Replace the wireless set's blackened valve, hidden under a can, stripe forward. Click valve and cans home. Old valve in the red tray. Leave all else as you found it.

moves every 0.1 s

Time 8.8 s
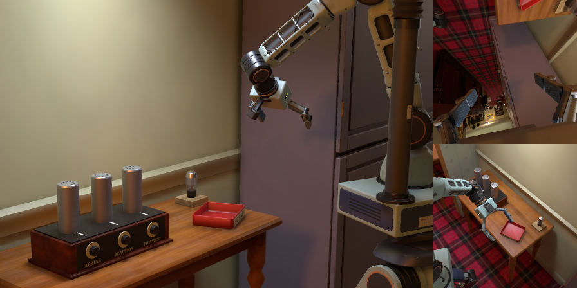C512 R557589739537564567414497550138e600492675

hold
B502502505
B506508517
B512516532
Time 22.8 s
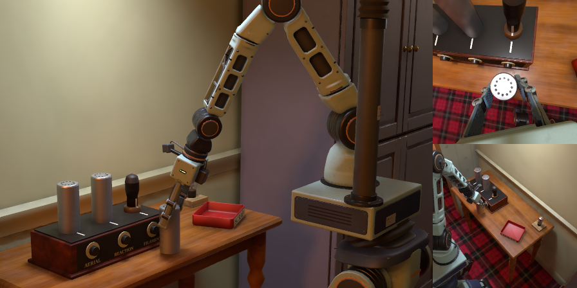C512 R475644677466593512531499595053e543502661

R501507500
hold
R500500500
hold
R500500500500500500516
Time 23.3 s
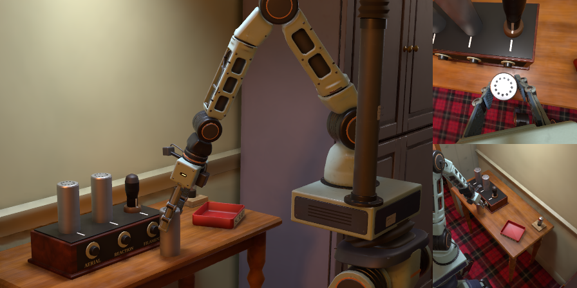C512 R476645677466593512531499595053e542503660

hold
hold
hold
R499498500
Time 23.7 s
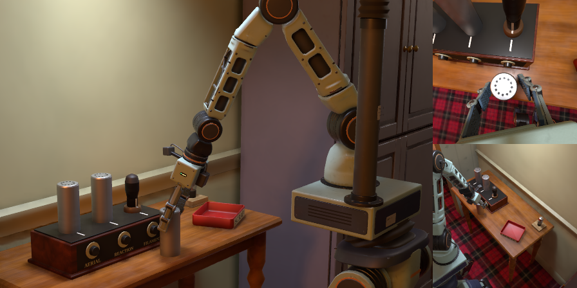C512 R476645677466593512531499595070e542503660

R498492502
R496484504
R492471507
R487462511
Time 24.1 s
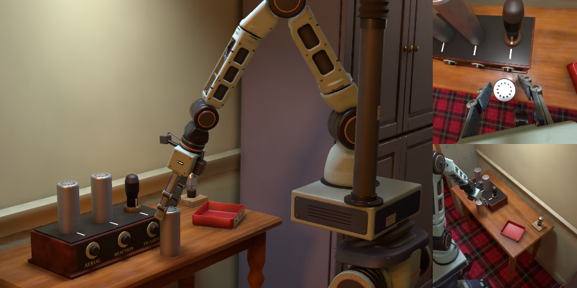C512 R473635679466593512531499595070e547499664

R482464519
R476472527500500500495
R470486534
R467498536500500500492
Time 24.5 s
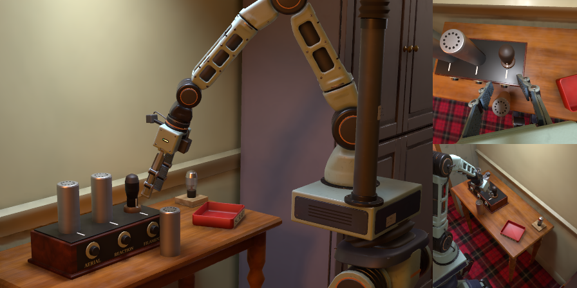C512 R462625691466593512531500595063e549498673

R466504531
R467506523500500501490
R474505514
R482504508
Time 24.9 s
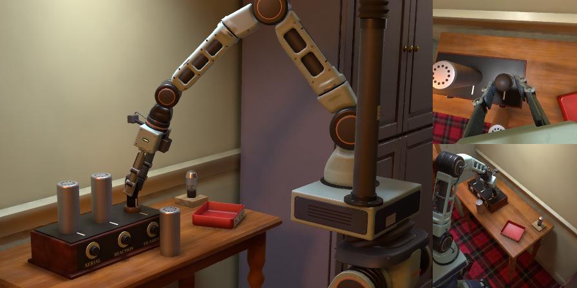C512 R449628700466593511531500595051e540505680

R491502503
hold
hold
R501499500500500500477
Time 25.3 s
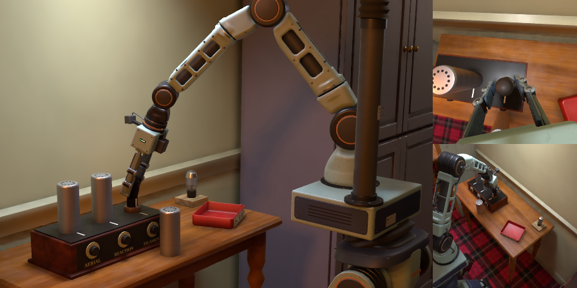C512 R447628701465593511531500595051e538506681

R500500500
hold
hold
hold
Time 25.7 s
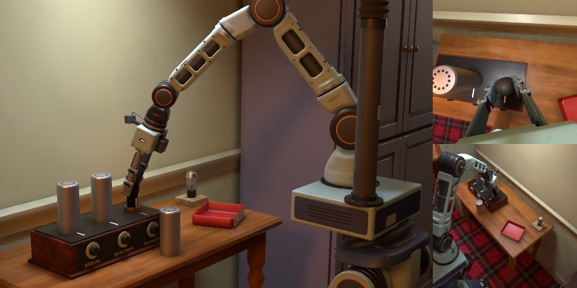C512 R447628701465593511531500595038e538506681

hold
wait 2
R500497500
R500494500
R500489500
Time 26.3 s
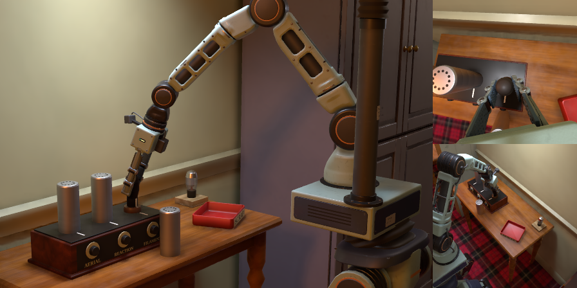C512 R447628701466593511531500595037e538506681

R500483500
R500482500
R501490500
R500496500
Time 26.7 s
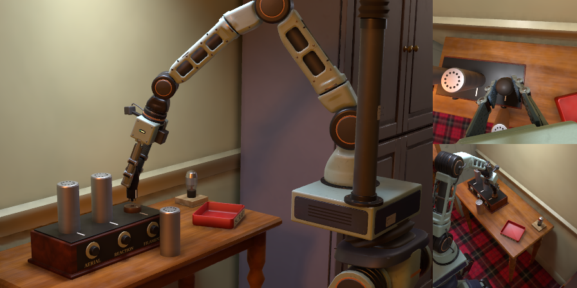C512 R447621701465593511531500595037e541504680

hold
hold
hold
R502493501500501499500
R505486503500503499500
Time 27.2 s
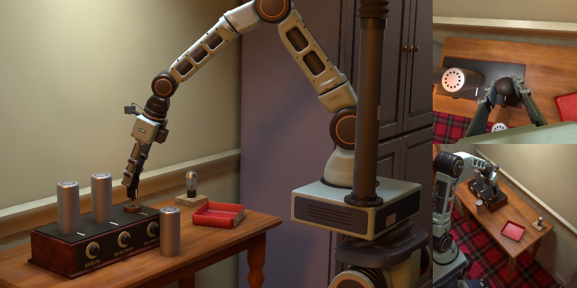C512 R448620701466593511531500595037e542503680

R514485508499504498500
R524491515498505497500
R534498522498506497500
R542503525498507497500
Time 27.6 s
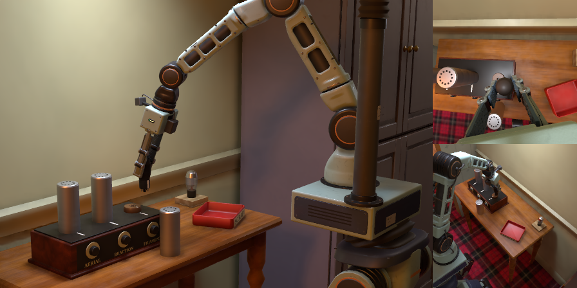C512 R457616707470595512539501592037e548500681

R544505527498507496500
R545505528498507496500
R544506527498507496500
R545505527498508496500
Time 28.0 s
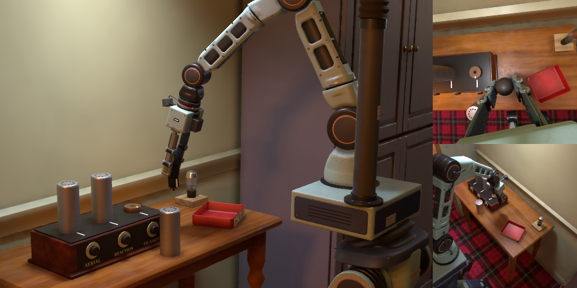C512 R476619719476596512548501588037e557496684

R545505528498507495500
R545505528498507495500
R544505527498507496500
R543506527498507497500
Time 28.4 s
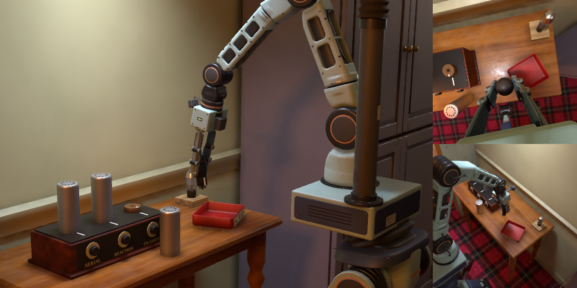C512 R496621731483598511557501582037e563494686

R542511526498507496500
R538517524498508496500
R528527517498508496500
R517533510498507496500
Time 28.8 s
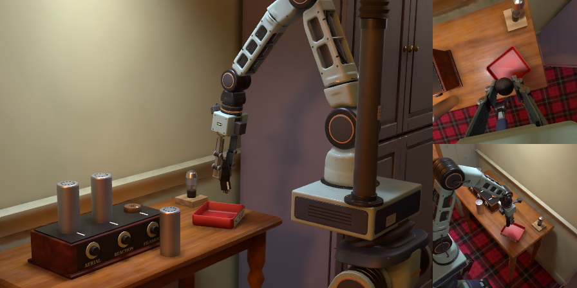C512 R512628741489599509566501575037e564496692

R508529505499505497500
R502519502500503498500
R501509500
R500502500500500500500
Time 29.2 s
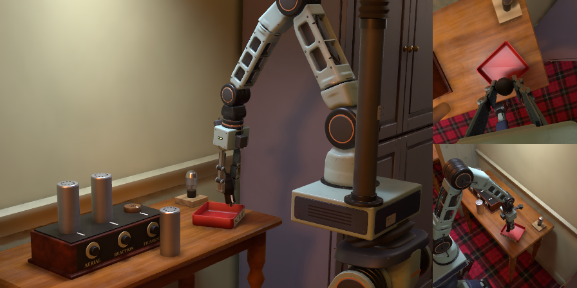C512 R514638742493599508570499571037e558500697

hold
R500500500
hold
hold
R500506500
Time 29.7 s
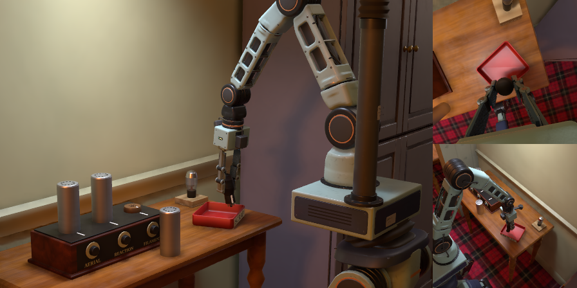C512 R514638742492599508570500571037e558500697

R499514500
R499523500
R498527501500500500504
R494524505501500501500
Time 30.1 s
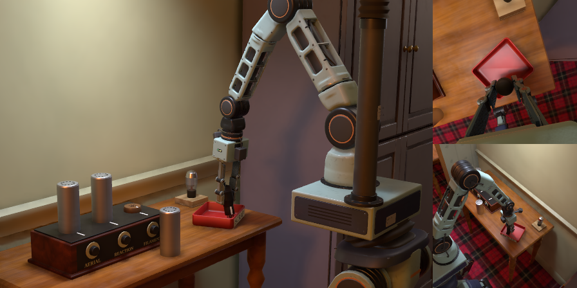C512 R513648742492599508570500571038e553504702

R490519509502500502507
R489515511503500503500
R490514511503500503500
R489516511505500505500
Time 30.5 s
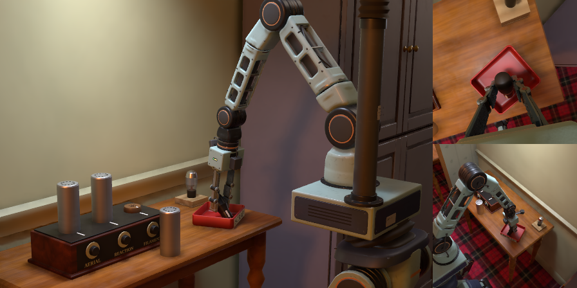C512 R508655747488599512570500571038e549509707

R490516509506500507500
R493516506506500506500
R496513504505500505500
R498507502
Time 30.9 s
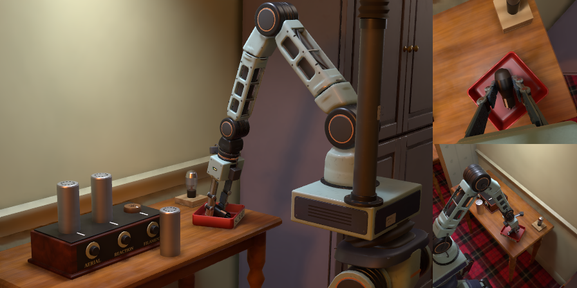C512 R506661750480596520570500571038e546513710

hold
hold
hold
R500501500501500500515
hold
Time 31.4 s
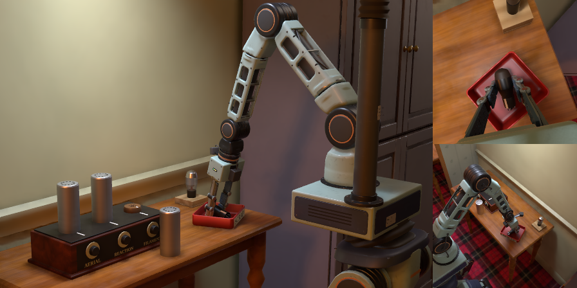C512 R506661750480596520570499571042e545514710

hold
R500499501
hold
hold
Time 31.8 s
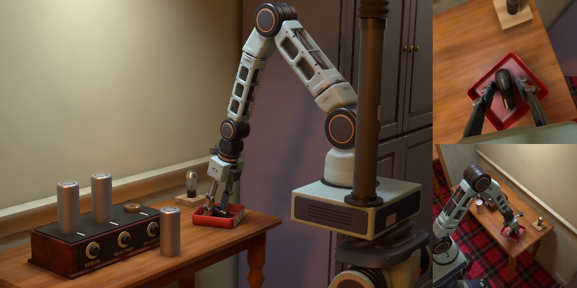C512 R506661750480596520570499571053e545514710

R500496499
R502489497
R504479496500499500503
R506469496499496500500
